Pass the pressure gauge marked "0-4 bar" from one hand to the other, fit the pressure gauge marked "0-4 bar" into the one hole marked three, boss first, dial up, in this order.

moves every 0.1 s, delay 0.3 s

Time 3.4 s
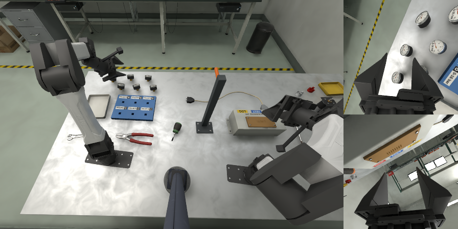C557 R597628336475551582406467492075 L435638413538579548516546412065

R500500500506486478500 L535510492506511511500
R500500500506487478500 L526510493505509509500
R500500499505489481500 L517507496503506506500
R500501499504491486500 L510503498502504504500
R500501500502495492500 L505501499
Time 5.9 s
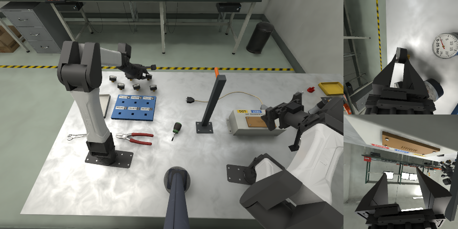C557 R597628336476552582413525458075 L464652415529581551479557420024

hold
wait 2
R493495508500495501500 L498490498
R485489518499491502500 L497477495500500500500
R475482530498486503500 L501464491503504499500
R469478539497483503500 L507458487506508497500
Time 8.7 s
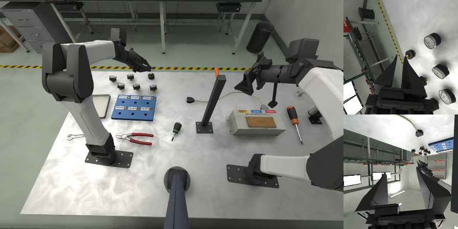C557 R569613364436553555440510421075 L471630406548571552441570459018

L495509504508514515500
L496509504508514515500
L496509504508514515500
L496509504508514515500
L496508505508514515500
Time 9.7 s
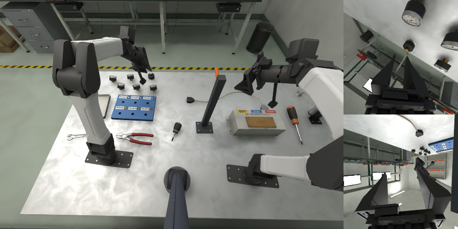C557 R569613364436553555440510421075 L467638410537576554408538509035

L497508508509514514500
L497507507508513513500
L498507506507511511500
L498506505505508509500
L499504504503506506500
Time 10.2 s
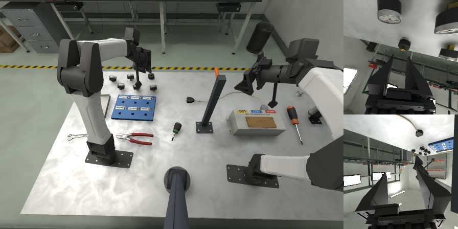C557 R569613364436553555440510421075 L466641413531577556407513534035

L499503502502504504500
hold
hold
L500501501501500501500
hold
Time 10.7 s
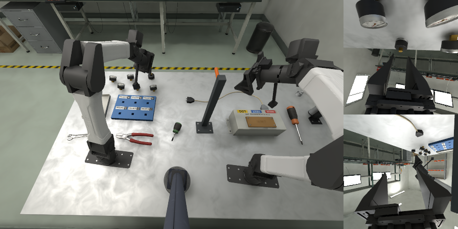C557 R569613364436553555440510421075 L465644414529577557411499545035

L500500501
L501500503
L503505507501503501500
L505510513502505501500
L507513514
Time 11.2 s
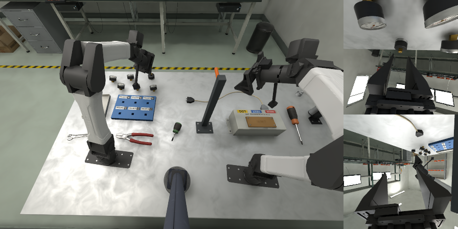C557 R569613364436553555440510421075 L465644414528577557411498546035

L508514513501503500500
L507513512
L506511510
hold
L502503503
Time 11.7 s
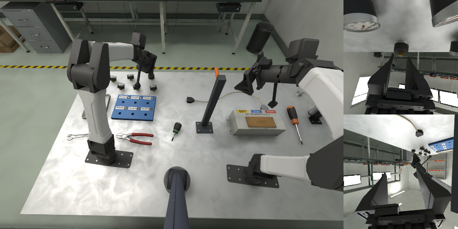C557 R569613364436553555440510421075 L467649419530577557413497549035

L501501502
L501501502501501500472
hold
hold
L501501500500500500500
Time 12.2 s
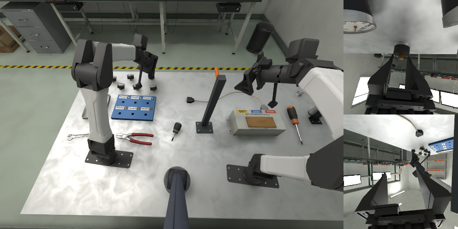C557 R569613364436553555440510421075 L468651421530576557413497550035

hold
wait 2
R494500508498501501489 L499489498
R488500517495503503500 L497477494499500499500
R482501528493505505500 L495467487496497496500
R477502534491507506500 L495467481493494493500
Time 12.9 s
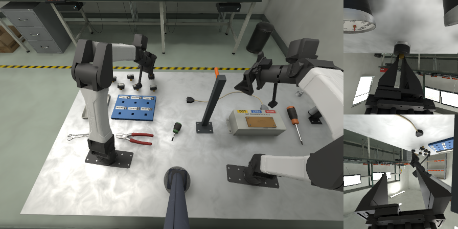C557 R569613364436553555440510421075 L468651421530576557413497550010

R472502539491507507500 L495473477489491490500
R468503541491508507500 L496478476487489488500
R467503541492508507500 L497482477486489488500
R467504541493508507500 L497485478486489488500
R467505540493508507500 L497488478486488488500
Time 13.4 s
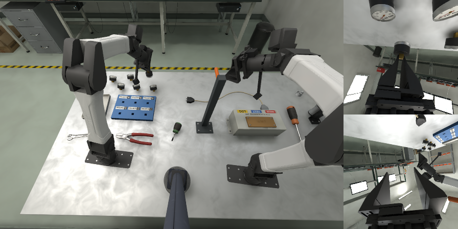C557 R559614377435555553434494425064 L466639413533579551410510542010

R466506539493508507500 L497489476485488488500
R465506537493508508500 L497490477485488488500
R463506534493508508500 L497492478485489488500
R460505529492509508500 L497494479485489488500
R456503523492510507500 L498496479485489488500
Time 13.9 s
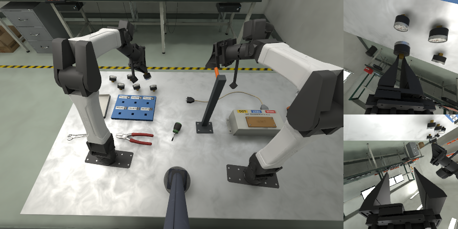C557 R543616395436554554427477436064 L464634403539583539408534520010

R453499515492510507500 L498497478484488488500
R451496507492510507500 L498497478484488488500
R451492499491510506500 L498497479484488488500
R452490491492510506500 L499497479484489488500
R454488483492510505500 L499497479484489488500
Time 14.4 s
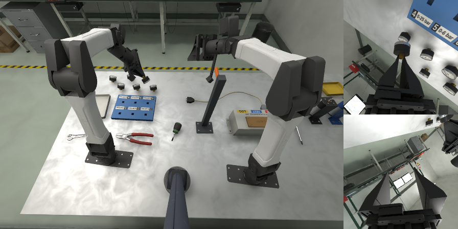C557 R523617405437554556422460451064 L462632393549583526415552493010

R457488477492510505500 L499497479484489488500
R459486472492509505500 L499496480484488488500
R462486468492509505500 L500495480484488488500
R465485467493509505500 L500493480484488488500
R467486465493509505500 L499492480484489488500
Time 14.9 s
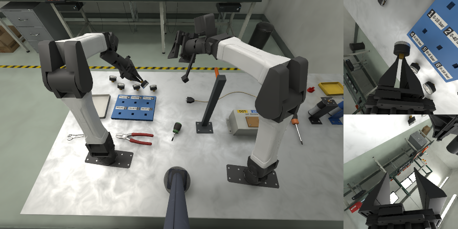C557 R501613399441556558421448469064 L461632383559579515429560464010

R470490462493509506500 L499491480484489488500
R472494460493510507500 L500490480484488488500
R474496458493510508500 L500490480484488488500
R474498458493510509500 L500490481484488488500
R475502458493510510500 L499491481483488488500
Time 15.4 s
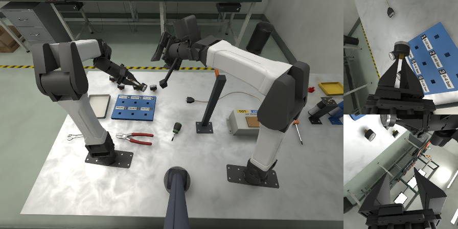C557 R485607382443557559423438486064 L460629374570571508448559438010

R476507460493510512500 L499491481483488489500
R478512463494510513500 L499491481483488489500
R480516467494510514500 L499491482484488488500
R483520472494509515500 L498492482484488488500
R486522475494508515500 L498492482484489488500
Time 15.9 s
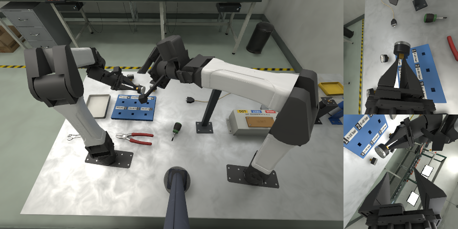C557 R474608363444555561433426505064 L460626366580560505471546416010

R489522478494506514500 L499492483484489489500
R492520482495505512500 L499492484484489489500
R495515486496504510500 L500493487486490490500
R497510490497504508500 L500494490489492492500
R499506494498503506500 L500496494493494494500
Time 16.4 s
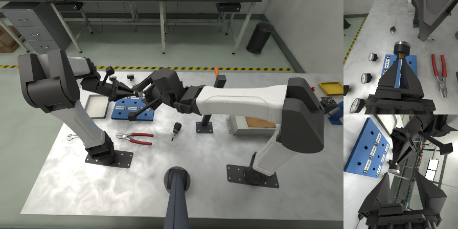C557 R467619350439549563452415521064 L459624357588547507493527404010

R500503497 L500497496495496495500
L500498498
R500499500
hold
hold
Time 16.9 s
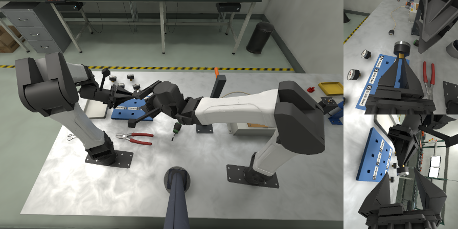C557 R466623346438546563461412526064 L458623353591540509504514401010

R500499509501504502500
R500500518502508502500
R498503524503509502500
R497505526502508502500
R496506523
R495505518501502501500
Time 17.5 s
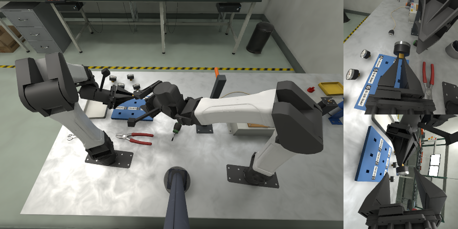C557 R466624349440545566463411527064 L458623353591540509504513401010

R496503511
hold
hold
R498498501501500501468
hold
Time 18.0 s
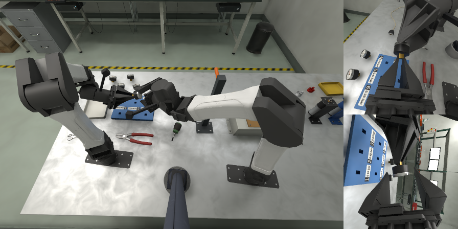C557 R464627358444543571466410527064 L458623353591540509504513401010

hold
hold
hold
hold
R499499501500500500490 L501497500500499499522
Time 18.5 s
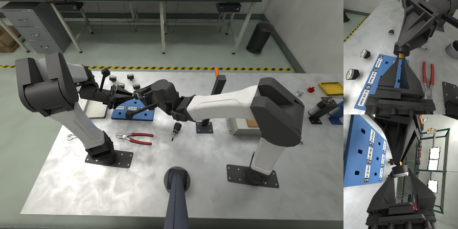C557 R464627358444543571466410527039 L458623353591540509504513401010

hold
hold
L500498501
L495497501500499499523
L487494501
R498500500501498499500 L476494503501499501521
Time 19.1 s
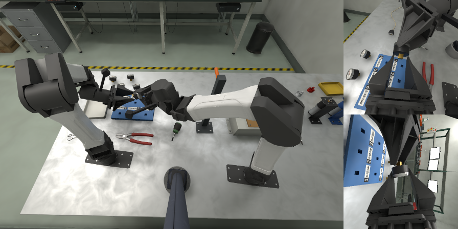C557 R464627358445543571466410527039 L458623353591541510504513401032

R495502500503495496500 L467498505502498503500
R491503500505492493500 L460504507502496505500
R489504500507489490500 L457510507501495506500
R488505501509487489500 L455512510500495507500
R487505501509486488500 L455512515500494508500
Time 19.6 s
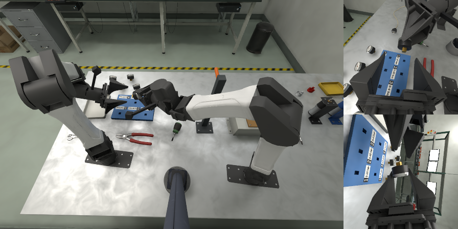C557 R463627358443543570462411524039 L449621355590542513507515401075

R487505500509486488500 L457510521500494509500
R486505500510485487500 L459508526500493509500
R487506500510485488500 L464505526500492510500
R487506499510485488500 L471504521499492510500
R488506499510486488500 L478503515499493509500
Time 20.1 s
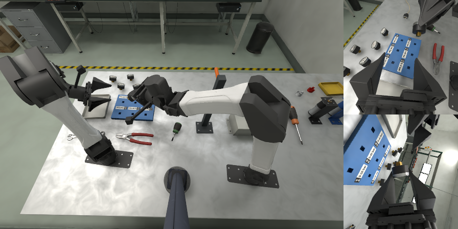C557 R458630358438545564443418502039 L428626362582552522514518403075

R489506500510486487500 L483502512499494507500
R489507500509486487500 L488501509500496505500
R489507498509485488500 L492500506500498504500
R488507498509485488500 L495500504
R488506498510485488500 L497500502
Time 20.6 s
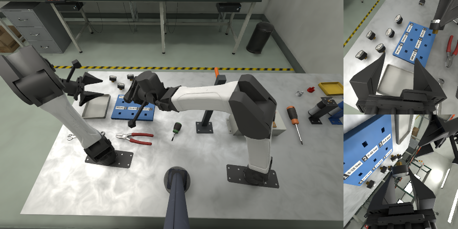C557 R452633358434549556429434475039 L417627370572563530523520405075

R489507499510485488500
R489508499510485488500
R490508499509485488500
R490508499509485488500
R490508499510485488500
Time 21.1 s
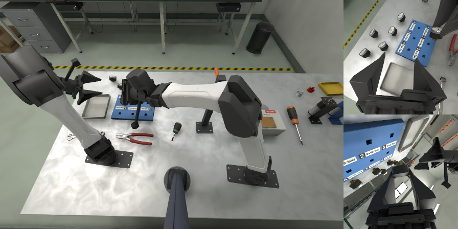C557 R447636357432555548427454450039 L416627371570564531523521405075

R490508499510485489500
R490508499510485489500
R490509498510485488500
R490509498510485488500
R491509498510485488500
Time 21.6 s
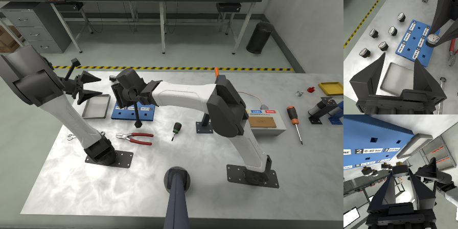C557 R443640357433561542435477428039 L416627371570564531523521405075

R491508498510485489500
R492508498509486489500
R493508499508487490500
R495507499507489492500
R496504499505492495500
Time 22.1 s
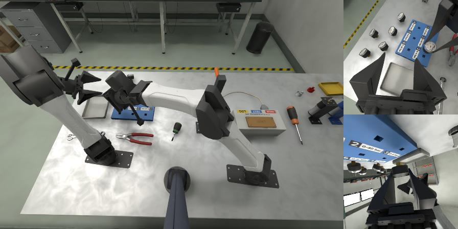C557 R439644356436568537451502413039 L416627371570564531523521405075

R497502500504495497500
R498501500502497498500
hold
R499501500
hold
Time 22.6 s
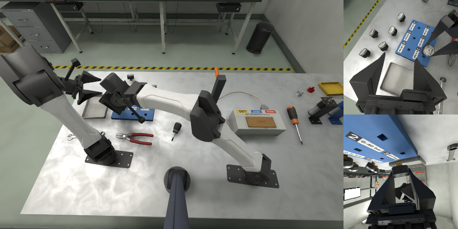C557 R437646356438571534464514408039 L416627371570564531523521405075

hold
R497505497502499501500
R496509495503498501500
R497509496
R497505500
R497503502
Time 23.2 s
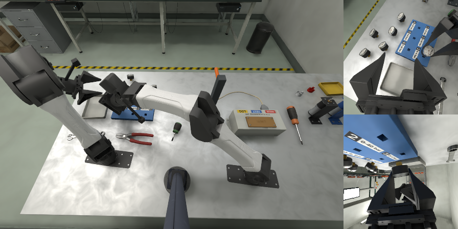C557 R437647356438571534465514407039 L416627371570564531523521405075

R497501502
R498500502
R498500502502500501500
hold
R500499502
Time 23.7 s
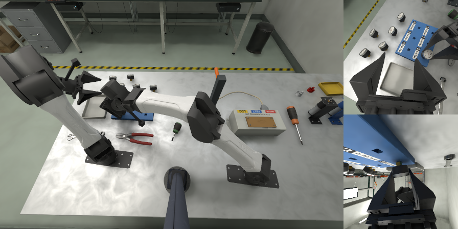C557 R436651354438571534466515407039 L416627371570564531523521405075

R501499501
R500501498500501499500
R499504496500502498500
R498504496
R498504496499500499500
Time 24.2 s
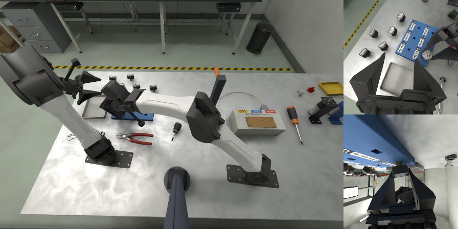C557 R436652355437569535466516407039 L416627371570564531523521405075

R500503498495500503500
R500503501492500506500
R500504502489500509500
R500503504489501509500
R500503503492500507500
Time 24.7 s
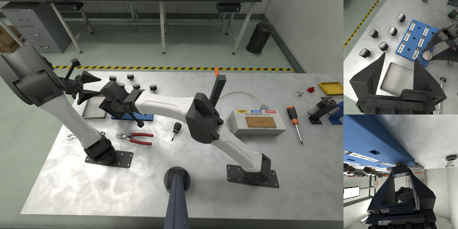C557 R435653355437570535464514408039 L416627371570564531523521405075

R501502503496500504500
hold
R501501502
hold
hold
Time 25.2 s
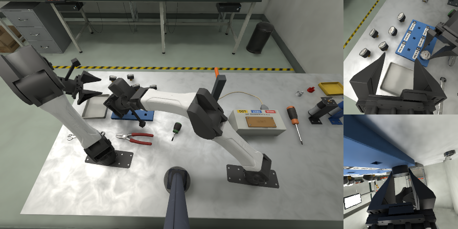C557 R436654356431567526464499407039 L416627371570564531523521405075

R501499502500501500521
R501497502500501500536
R503493500
R506488498
R511480496
R515473494
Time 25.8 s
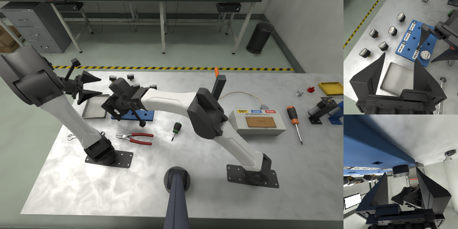C557 R436654356431567526464499407075 L416627371570564531523521405075

R519467493
R521464493
R520465493
R517469493
R513477494
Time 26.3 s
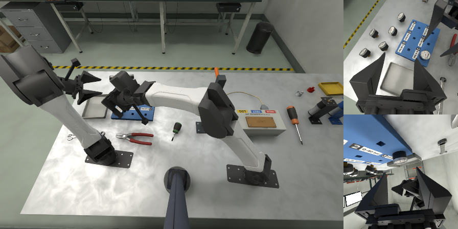C557 R442643354430567527463499407075 L416627371570564531523521405075

R509486496
R506493497
hold
R502498499
hold
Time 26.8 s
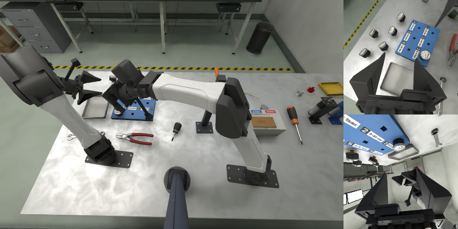C557 R448632352431567527463499407075 L416627371570564531523521405075

hold
hold
hold
hold
hold
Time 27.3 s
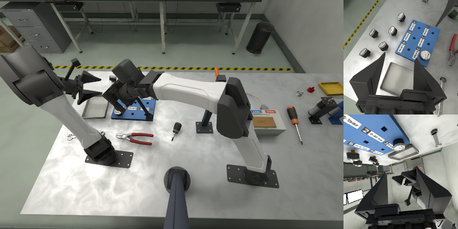C557 R448631351431567527463499407075 L416627371570564531523521405075

hold
hold
hold
hold
hold
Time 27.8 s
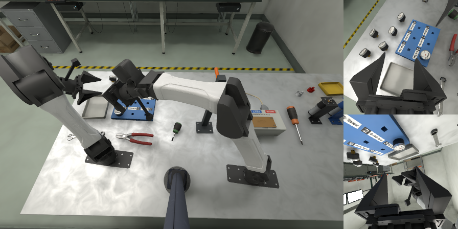C557 R448631351431567527463499407075 L416627371570564531523521405075

done
